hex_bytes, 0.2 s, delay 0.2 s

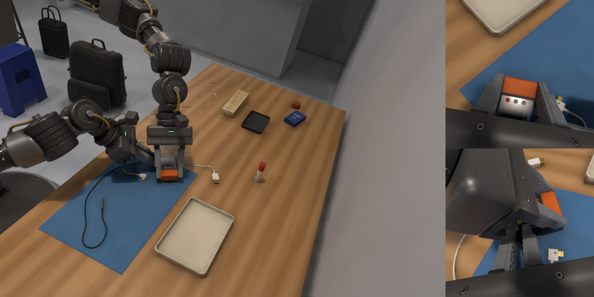R -81 595 629, 76 63 16, 22 -1 -98, 10. L -32 598 589, 13 80 -58, -98 0 -21, 44. Camera 1425, 11 64 76, 98 -18 0

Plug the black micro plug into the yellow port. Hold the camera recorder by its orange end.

7FB804808800800800FFF7F97FE806800800800BA2
